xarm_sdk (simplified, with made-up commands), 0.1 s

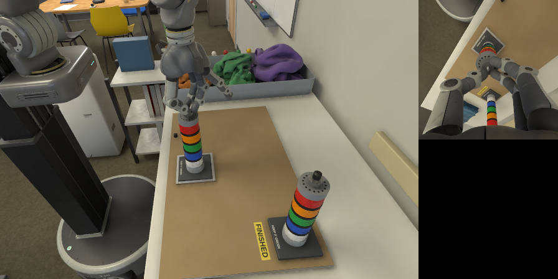R 503 -230 268, 0 0 -100, 82 57 0, 4, tips 0 -13 173, 30 11 176, 0 15 177, -30 116 164. Base. Camera 520 -766 626, 4 75 -67, 99 -10 -5
arm.set_servo_cartesian([503.1, -229.5, 268.5, -180.0, 0.3, 125.0])
arm.set_gripper_position(21)
arm.move_thumb(0.0, -12.6, 172.9)
arm.move_index(30.3, 11.3, 176.1)
arm.move_middle(0.0, 14.5, 177.4)
arm.move_ring(-30.3, 115.6, 164.5)
base.move(0.0, 0.0, 0.0)

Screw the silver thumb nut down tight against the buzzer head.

arm.set_servo_cartesian([500.9, -229.6, 263.4, -180.0, 0.3, 115.0])
arm.set_gripper_position(5)
arm.move_thumb(0.0, -14.0, 173.7)
arm.move_index(30.3, 11.4, 176.0)
arm.move_middle(0.0, 10.9, 176.5)
arm.move_ring(-30.3, 115.5, 164.6)
base.move(-0.1, 0.0, 0.0)
